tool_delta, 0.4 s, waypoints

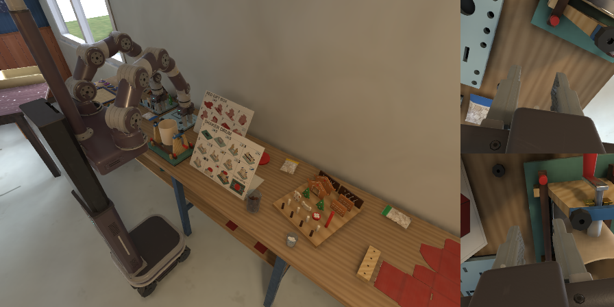R -254 789 1189, 0 100 0, -58 0 -81, 34. L -450 797 1356, 0 100 0, -44 0 -90, 36. Base. Camera 993, 0 65 76, 100 0 0

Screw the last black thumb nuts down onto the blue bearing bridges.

R527457567499500473512 L432468546500500500506 B500500500
